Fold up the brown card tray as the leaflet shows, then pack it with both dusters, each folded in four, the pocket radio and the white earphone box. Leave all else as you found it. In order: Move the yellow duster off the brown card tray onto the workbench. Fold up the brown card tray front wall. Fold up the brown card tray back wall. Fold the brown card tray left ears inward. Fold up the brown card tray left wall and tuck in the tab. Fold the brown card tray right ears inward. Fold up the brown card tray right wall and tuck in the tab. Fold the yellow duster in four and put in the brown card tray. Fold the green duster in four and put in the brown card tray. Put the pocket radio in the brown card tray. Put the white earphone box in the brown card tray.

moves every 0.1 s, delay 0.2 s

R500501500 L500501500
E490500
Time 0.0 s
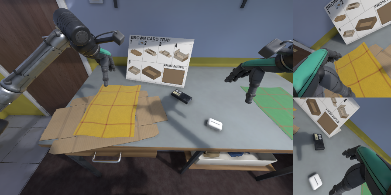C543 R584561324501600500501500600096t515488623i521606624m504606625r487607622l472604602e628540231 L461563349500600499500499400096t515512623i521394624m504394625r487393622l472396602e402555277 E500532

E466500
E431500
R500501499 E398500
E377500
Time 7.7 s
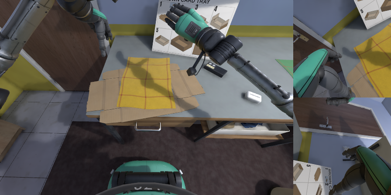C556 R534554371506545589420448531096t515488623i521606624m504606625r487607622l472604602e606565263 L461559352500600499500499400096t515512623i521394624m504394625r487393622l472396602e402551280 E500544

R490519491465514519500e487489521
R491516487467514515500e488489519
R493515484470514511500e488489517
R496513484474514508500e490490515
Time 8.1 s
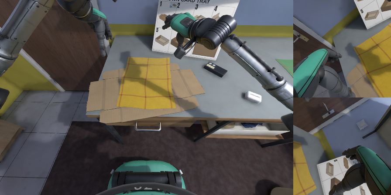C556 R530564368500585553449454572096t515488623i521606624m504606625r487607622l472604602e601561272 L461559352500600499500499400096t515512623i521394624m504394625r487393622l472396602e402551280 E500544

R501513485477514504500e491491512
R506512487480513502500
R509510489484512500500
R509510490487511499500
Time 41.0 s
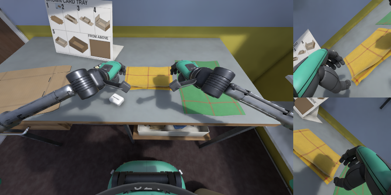C555 R535586334494595530480469593046t515516625i521578626m504578625r488578622l473580609e615563252 L470587334506595531480532407048t515484625i521421625m504421625r487421622l472419609e388564256 E500544

R512473498492497498500t500496500i500504500m500504500r500504500l500504500 L489472498492503502500t500503500i500497500m500497500r500497500l500497500
R510477499493498498500r500503500 L490477499493503502500t500502500
R507483499495498499500 L492483499495502501500
R504489500 L495490499497501501500
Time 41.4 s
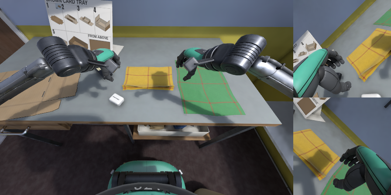C555 R540575333495598519476480595053t515513625i521581626m504581625r488581622l472584609e617556255 L466575333505598520475520405054t515487625i521419625m504418625r487418622l472416609e386557259 E500544

L498495500
R501499500
hold
hold
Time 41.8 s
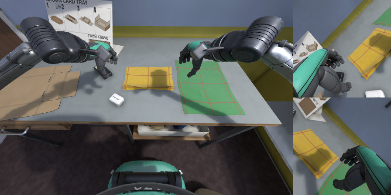C555 R541571333495598517475482595054t515512625i521582626m504582625r488582622l472585609e617555255 L464572333504598517474517405055t515488625i521418625m504418625r487418622l472416609e386556260 E500544

hold
hold
L501502500
hold
R501501500
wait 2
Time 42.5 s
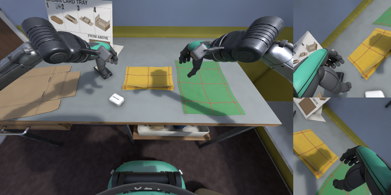C555 R541571333495598517475482595054t515512625i521582626m504582625r488582622l472585609e617555255 L465572333504598517474517405055t515488625i521418625m504418625r487418622l472416609e386556260 E500544

hold
B500501500
B499504500
B499509500
R498501499 B498515500
R498501499499500499500 B498520500
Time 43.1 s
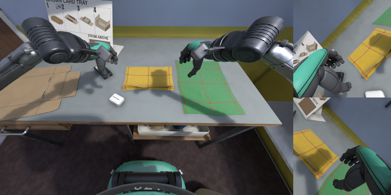C556 R541572333495598517475482595054t515512625i521582626m504582625r488582622l472585609e616555255 L465572333504598517474517405055t515488625i521418625m504418625r487418622l472416609e385556260 E500544

B497524500
R499500500 B496529500
B495533500
B495537500
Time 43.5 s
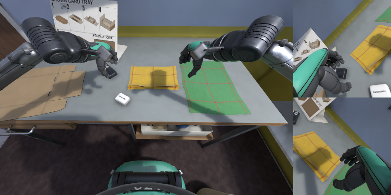C555 R542572333495599516475483595054t515512625i521582626m504582625r488582622l472585609e615555255 L465572333504598517474517405055t515488625i521418625m504418625r487418622l472416609e384556260 E500544

B495541500
B494546500
B494549500
B493553500
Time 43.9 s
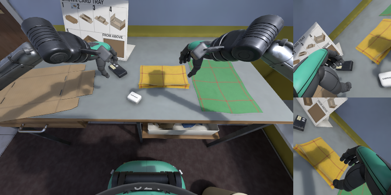C555 R541572333495599516475483595054t515512625i521582626m504582625r488582622l472585609e614555255 L465572333504598517474517405055t515488625i521418625m504418625r487418622l472416609e383556260 E500544

B493555500
B492558500
B492560500
B492563500
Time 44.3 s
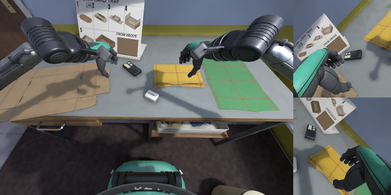C555 R541571333496599516475483595054t515512625i521582626m504582625r488582622l472585609e614555255 L465572333504598517474517405055t515488625i521418625m504418625r487418622l472416609e383556260 E500544

B492564500
B492565500
B492566500
B491567500
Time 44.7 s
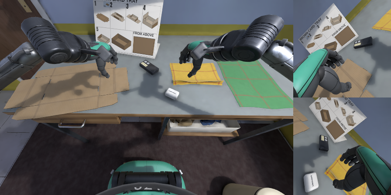C555 R541572333496599516475483595054t515512625i521582626m504582625r488582622l472585609e613555255 L465572333504598517474517405055t515488625i521418625m504418625r487418622l472416609e383556260 E500544

B491567500
B491566500
B492566500
B492565500
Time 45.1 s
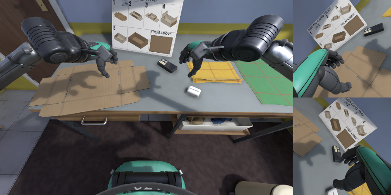C555 R542571333496599516475483595054t515512625i521582626m504582625r488582622l472585609e614555255 L465572333504598517474517405055t515488625i521418625m504418625r487418622l472416609e383556260 E500544

B492564500
B492561500
B492560500
B492557500
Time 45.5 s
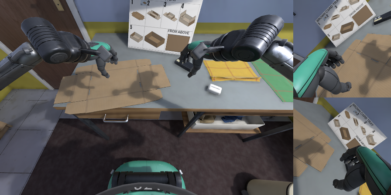C556 R542572333496599516475484595054t515512625i521582626m504582625r488582622l472585609e614555255 L465572333504598517474517405055t515488625i521418625m504418625r487418622l472416609e383556260 E500544

B493555500
B494551500
B494548500
B494544500
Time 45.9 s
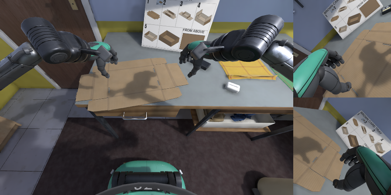C555 R542571333496599516475483595054t515512625i521582626m504582625r488582622l472585609e614555255 L465572333504598517474518405055t515488625i521418625m504418625r487418622l472416609e384556260 E500544

B494541500
B495537500
B496532500
B497528500
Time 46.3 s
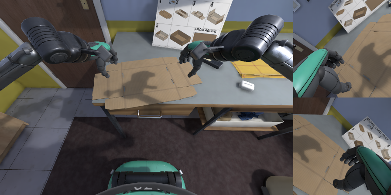C555 R542571333496599516475483595054t515512625i521582626m504582625r488582622l472585609e615555255 L465572333504598517474517405055t515488625i521418625m504418625r487418622l472416609e385556260 E500544

B497523500
B497518500
B498513501
B499509500
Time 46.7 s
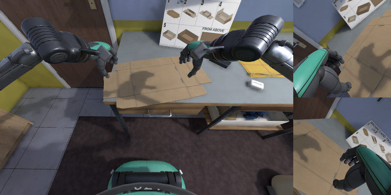C555 R542571333496599516475484595054t515512625i521582626m504582625r488582622l472585609e616555255 L465572333504598517474517405055t515488625i521418625m504418625r487418622l472416609e386556260 E500544

hold
hold
hold
hold
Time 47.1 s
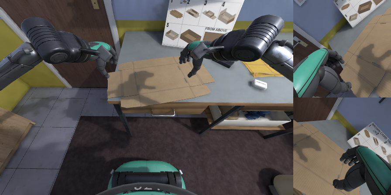C555 R542571333496599516475483595054t515512625i521582626m504582625r488582622l472585609e617555255 L465572333504598517474517405055t515488625i521418625m504418625r487418622l472416609e387556260 E500544

hold
hold
hold
hold
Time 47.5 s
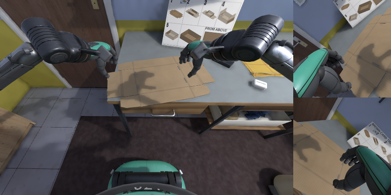C555 R542571333496599516475483595054t515512625i521582626m504582625r488582622l472585609e617555255 L465572333504598517474517405055t515488625i521418625m504418625r487418622l472416609e386556260 E500544

R500502501500498500500 L502502498501500500500
R499503503500496500500t500502500i500498500m500498500r500498500l500498500 L504503497
R499505505500493500500t500505500l500497500 L507506494503499499500
R499507508500489500500t500502500r500498500l500499500 L510508492504499499500r500499500
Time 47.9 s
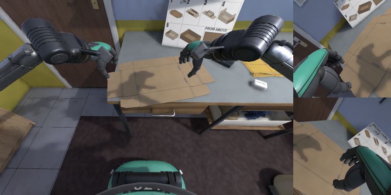C555 R541572333495599516472484595054t515513625i521581626m504582625r488582622l472584609e617555255 L466572332504598518474518405055t515488625i521418625m504418625r487418622l472416609e386557260 E500544

R500509510501486500500t500504499i500497499m500498499r500496500l500497500 L513510490505499499500
R499509511501485501500t501514498i500492499m500495499r500494500l500495500 L515510489505498499500
R499510511500484501500t500504500i500495500m500495500r500496500l500496500 L516511488506498499500
R498510512500484500500t500503500i500496500r500495500l500496500 L516511488506499499500t500501500i500499500m500499500l500499500
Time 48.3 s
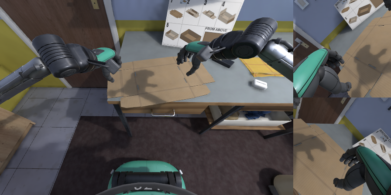C555 R541575337492599515455483588044t515519624i521577625m504578625r488578622l472580609e617555255 L470576329505597524476525406055t515488625i521418625m504418625r487417622l472416609e387560259 E500544

R499510512501484500500i500498501m500496501l500496500 L516512488506499498500
R499510512501484501500t500505499i500497500m500499500r500495500l500494500 L516512488506498498500
R499511512501484501500t501518496i500491498m500496499r500496500 L516512488506498499500
R499510512501484500500t500502501i500495500m500496500r500496500 L516511488505498499500r500499500
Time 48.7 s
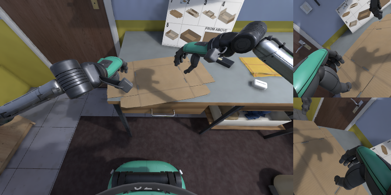C555 R540579342489599512436483575035t515523624i521572626m504573625r488573622l472574609e615557257 L477580324507594533479533408056t515489625i521418625m504417625r487417622l472415609e390565259 E500544

R498510512500484500500t500499501i500497500m500495500r500496500l500497500 L517511488505499499500
R498511512500484500500t499496502i500498501m500496501r500495500l500495500 L516511488506499499500
R499512512500483500500i500497500m500495500 L516512488506499498500
R499511512501483499500t500504500i500495500m500495500r500495500l500495500 L516512488506498498500t500501500i500499500m500499500l500499500
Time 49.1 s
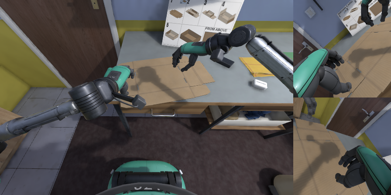C555 R539583347486599509420483558025t515527624i521567625m504569625r488567622l472570609e611560262 L484584320507591540481541411057t515489625i521418625m504417625r487416622l472415609e395572258 E500544

R499510512501484500500t500504500m500494500l501496500 L516512488506498499500
R498510512501484500500t501509498i500496499m500498499r500495500l501495500 L516512488506499499500e513513500
R498511512500484500500t502520493i499490497m501495498 L516512489505499499500e512512500
R498511511500485499500t500502500i500496500m500496500r500496500l500496500 L515513489505498499500t500501500r500499500e513512498
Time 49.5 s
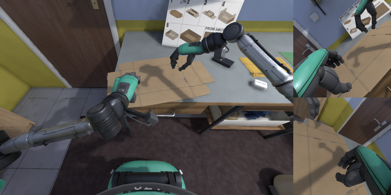C555 R539587352484598506409483537015t515532624i521562625m504563625r488562622l473564609e604562269 L491588315508587548484549414058t515490625i521417625m504417625r487416622l472414609e400578257 E500544

R499512510501486500500t499498502 L513514490505499499500e512512496
R499513508501488500500i501500502m500497501r500497500l500497500 L512515492505499499500e509510495
R499516506500491500500t500498501i500501500m500499500 L509518495504499499500e506509495
R499514505500494500500t501510497i500494498m500497499r500498500l500498500 L506518498504500499500
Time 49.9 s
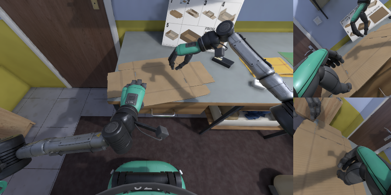C555 R538592355483598502403483518007t515536624i521558625m504559625r488558622l473560609e596562276 L496594311508583555486555418059t515490625i521417625m504416625r487416622l472414609e405583256 E500544

R500518503500496499500t500502500i500498500m500499500 L504521500503500499500
R499517502501497499500t501508497i500495499m500498499r500495500l500495500 L503522501502500499500
R500517501500497500500t499496502i500502501m500499501r500497500l500497500 L503521501502500499500
R500516501500497500500t500501501i500497500m500496500r500495500l500495500 L502520501502500500500
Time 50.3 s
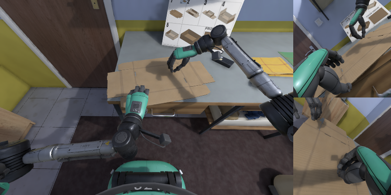C555 R538598357483599501402483511000t515541623i521554625m504557625r488556622l472557609e592563278 L498601311509581559487559420059t515490625i521417625m504416625r487416622l472414609e406586253 E500544

R500514501500498500500t499499502i500497501m500496501 L502517501502500500500
R500512501500498500500t500503500m500495500 L501514502
R500510500t501507497i499497498m500498499 L500510503
R499507500t502520492i499490495m500495497 L499507504
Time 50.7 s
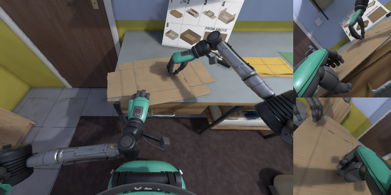C555 R538604357482598500402483507000t515540625i521552626m504552626r488551622l472553610e590564279 L499608312509579561487561422059t515490625i521417625m504416625r487416622l472414609e406587251 E500544

R500506500t504532484i498483492m501492496 L499504504
R500505500t503524489i499486494m501494497 L499503503
Rt502512495i498491497m500497499 L500503502
R500502500t501501500i497497499m500499500 L500503502
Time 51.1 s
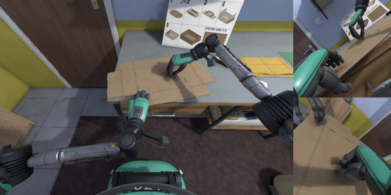C555 R538606357482598500402482507000t515549622i524551625m504551625r488551622l472553609e589565279 L499610313509579561487561422059t515490625i521417625m504416625r487416622l472414609e406587251 E500544

Rt500496501i499498500m499500501
Ri500498499
R500501500t501504498i499494498m500498499
Rt503520491i498487494m501495497
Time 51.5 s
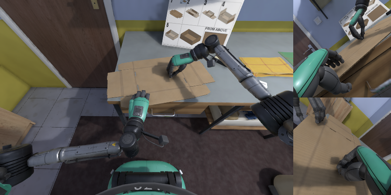C555 R538607357482598500402482507000t514545623i522553626m503551625r488551622l472553609e589565279 L499610314509579561487561422059t515490625i521417625m504416625r487416622l472414609e406587252 E500544

Rt505532481i498480490m501491494
Rt506531481i498479490
Rt507530482i498479490 L499500502
R500502500 L499500505e498496505
Rt508528483 L498500507
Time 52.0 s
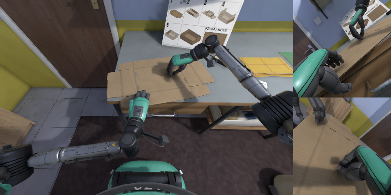C555 R538607357482598500402483507000t512550621i519552625m502551625r488551622l472553609e589565279 L499610314509579560487561422059t515490625i521417625m504416625r487416622l472414609e406587252 E500544

R500503500m503490495 L498500508501500500500
Rt506524485i499483491m503491496 L498500509
R500504499t505517490i500487494m502493497 L499498508
Rt503509495i501492497m500495499 L499496506
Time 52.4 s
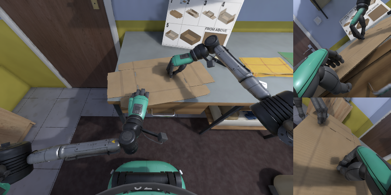C555 R538607358482598500402482507000t513551621i521551625m503551625r488551622l472553609e589565279 L498610317509579561487562422059t515490625i521417625m504416625r487416622l472414609e406586253 E500544

Rt501501499i500497500m499498500 L499494503
Rt499492502i497504502m500500501 L499492502
Rt499493501i498503501 L500491501
Ri500501500m500501501 L500491501
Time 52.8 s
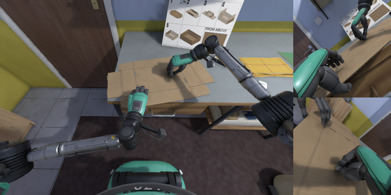C555 R538607357482598500402482507000t514551620i524550625m503551625r488551622l472553609e589565279 L498608319509579561487562422059t515490625i521417625m504416625r487416622l472414609e405585254 E500544

L500490500
Rt499496501i501503501 L500490500t500498500
R501505500t499496501i501504501 L500490501t500497500
L500490502
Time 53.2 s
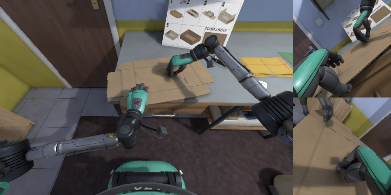C555 R538607358482598501402482507000t513548620i523549625m503550624r488551622l472553609e589565279 L498604319509578561488562423061t515493625i521417625m504416625r487416622l472414609e405585255 E500544

Rt498495501i501503501 L500490503t499496500e499496507
Rm499502502 L500490503
Rt498495500i502504501 L500491504t499495500
Rm499503502 L500490505t500494500
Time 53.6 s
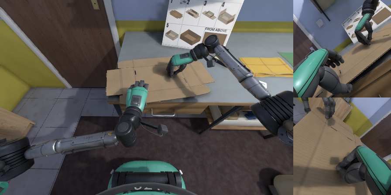C555 R537606358482598501402482507000t513547620i523549625m503550624r488551622l472553609e589565279 L498600320509578561488562423062t515493624i521417625m504416625r487416622l472414609e405583257 E500544

L500491505
Ri501504501 L499491506t500492500
L499491507t500491500
L499491508
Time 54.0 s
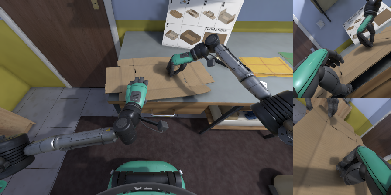C555 R537605358482598501402482507000t513545619i524549625m503550624r488551622l472553609e589565279 L498596321509578561488562423062t515494624i521417625m504416625r487416622l472414609e405583258 E500544

Rm500502502 L500492509t500490499
L500493509
L499494509t501490500
Rm500501501 L499494510t502490500
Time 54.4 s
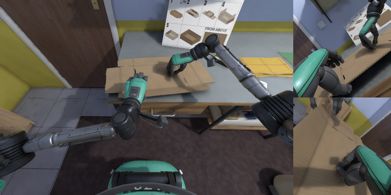C555 R537606358482598501402482507000t512544619i524550626m503551625r488551622l472553609e589565279 L497592324509578561488562423061t514492624i521417625m504416625r487416622l472414609e405582260 E500544

Rt499499501 L499494511
Rt499505499i500499500m500498500 L499495511
Rt501519492i498491496m501494498 L499496511t503488500
Rt503530483i497484492m501490496 L499497512t503487500e499494507
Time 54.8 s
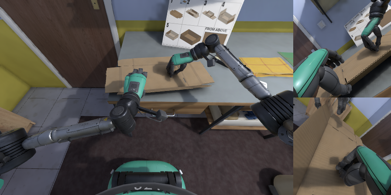C555 R538606358482598501402482507000t512543620i524550626m502552625r488551622l472553609e589565279 L496590327509579561488562422062t514493624i521417625m504416625r487416622l472414609e405580261 E500544

Rt502522488i497488494m501492497 L499498512500500500500
Rt501512494i500496498m502493498 L499498512t503487500
Rt500502498i503501501m503494498 L499499512t503488500
Rt498488505i500509504m502498500 L498499512
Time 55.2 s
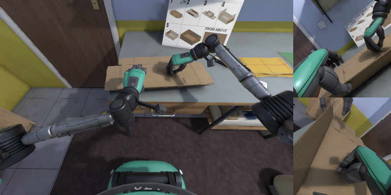C555 R538606358482598501402482507000t512553617i522543623m501554626r488551622l472553609e589565279 L495588331509579561487562422059t514491624i521417625m504416625r487416622l472414609e405579263 E500544

Rt497486506i500508503m502500500 L498500512
L499501511t502492500
Rt496488505m501500500 L499503511
Rt496488505i501503500 L498503511t501495499
